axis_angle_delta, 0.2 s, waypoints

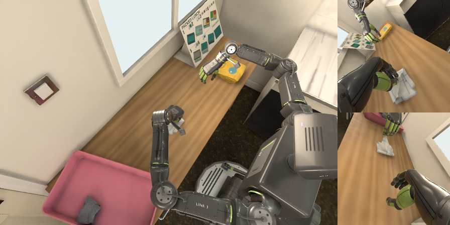R 518 -325 111, 0 0 -100, 49 87 0, 37, tips 15 21 125, 21 73 126, 4 73 126, -12 73 121, -28 75 109. L 515 12 107, 9 -3 -100, 5 100 -2, 0, tips 15 -43 123, 21 -55 125, 4 -53 124, -12 -50 122, -28 -51 109. Base. Camera 275 387 980, 30 -39 -87, -80 -60 -1

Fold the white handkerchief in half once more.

right position: 0.0 0.0 0.0; rotation: -0.33 -0.03 0.94 0.3; gripper: 3.7; thumb: 0.0 0.0 0.0; index: 0.0 0.1 0.0; middle: 0.0 0.1 0.0; ring: 0.0 0.0 0.0; little: 0.1 0.0 -0.1
left position: 0.0 -0.3 2.9; rotation: 0.16 0.46 0.88 3.4; thumb: 0.2 -0.7 -0.2; index: -0.1 0.7 -0.3; middle: 0.0 0.1 -0.1; ring: 0.0 0.0 0.0; little: 0.0 0.0 0.0
base: 0.0 0.0 0.0
